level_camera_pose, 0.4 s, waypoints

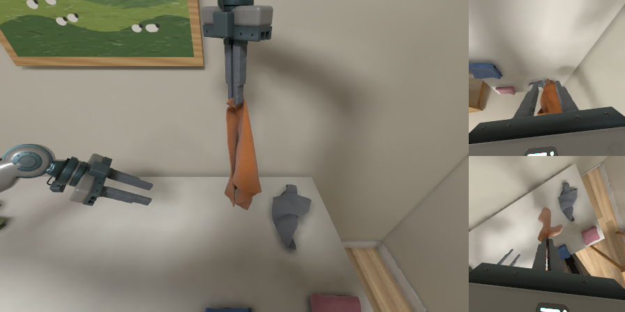R 3 158 421, 0 100 0, 79 0 -62, 5. L -265 434 368, 69 69 23, -25 -7 97, 45. Base. Head 0 38. Camera 1513, 0 62 79, 100 0 0
R501540355500600500579500438005 L434609342569569523475493597045 B500500500 E500500

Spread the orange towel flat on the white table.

R501540359501600501564500423000 L447614346572558539459491591045
